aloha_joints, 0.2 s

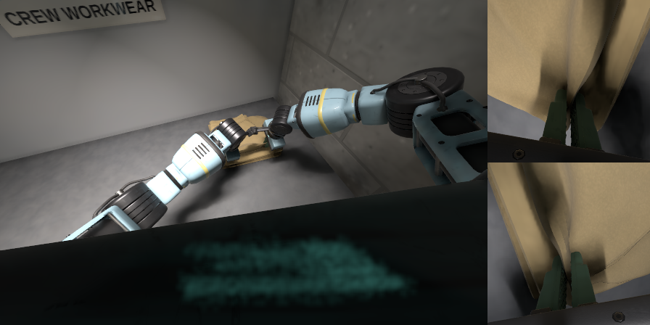R joints 98 26 -125 78 75 -39 -35, 586 -187 856, 37 8 -93, 91 15 38, 7. L joints 60 -4 -59 63 18 -84 -27, 559 -16 857, 40 7 -91, -90 -15 -41, 7. Torso joints 506. Base. Head -9 54. Camera 99 -11 1421, 58 -9 -81, -15 -99 0
[1.039, -0.070, -1.030, 1.097, 0.307, -1.461, -0.477, 0.06, 1.719, 0.458, -2.178, 1.353, 1.317, -0.683, -0.615, 0.07, 0.506, 0.000, 0.000, 0.000, -0.151, 0.949]

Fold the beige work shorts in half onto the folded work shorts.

[1.041, -0.074, -1.026, 1.089, 0.316, -1.464, -0.482, 0.04, 1.718, 0.456, -2.177, 1.348, 1.328, -0.686, -0.626, 0.04, 0.506, 0.000, 0.000, 0.000, -0.150, 0.950]
